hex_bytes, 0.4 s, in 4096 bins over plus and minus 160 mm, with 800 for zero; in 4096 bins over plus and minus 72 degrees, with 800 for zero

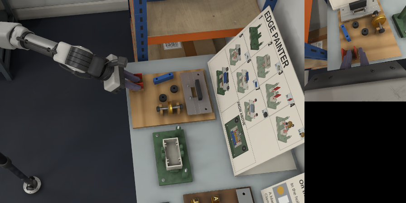R -61 967 617, 69 72 9, 13 0 -99, 22. Base. Camera 1017, -1 87 49, 100 1 0

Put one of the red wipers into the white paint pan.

800800800800800800FF5800800800
